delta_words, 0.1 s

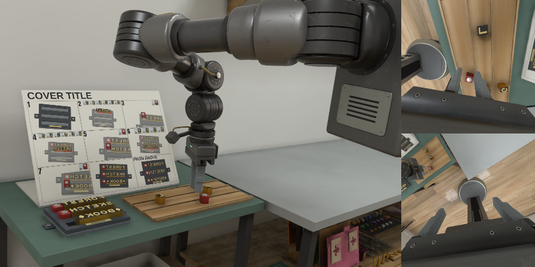R 341 -21 1029, 0 100 0, 93 0 37, 110. L 25 369 1061, 0 100 0, -30 0 95, 29. Camera 430, 2 21 98, 100 -10 0

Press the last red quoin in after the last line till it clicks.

R right 0 L right 21 down 4 away 17 cw 2
